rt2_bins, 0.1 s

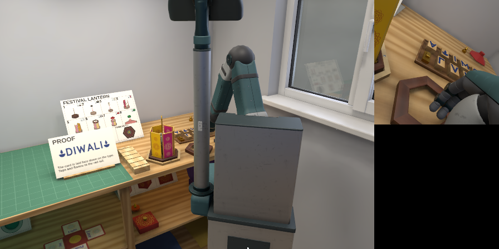R 457 272 66, -2 10 -99, 91 41 2, 38, tips 15 21 124, 21 73 125, 4 73 126. Base. Camera -910 1 729, 90 23 -37, 24 -97 -1

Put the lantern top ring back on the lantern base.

0 130 130 121 128 127 130 155 128 128 128 128 128 128 128 128 128 128 128 128
